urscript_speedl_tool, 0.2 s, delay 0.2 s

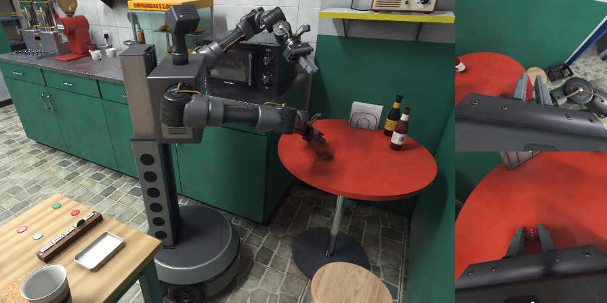R 450 732 1344, 68 60 42, 53 -1 -85, 29. L 320 332 1172, 47 53 -70, -83 0 -56, 17. Base. Camera 1492, -1 51 86, 100 2 0

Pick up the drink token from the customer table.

speedl(in_tool([0.095, 0.021, -0.106, 0.02, 0.04, -0.01]), a=5) # right
rq_move(195) # right
speedl(in_tool([0.000, 0.000, 0.000, 0.00, 0.00, 0.00]), a=5) # left
rq_move(215) # left
set_base([0.000, 0.000, 0.00])
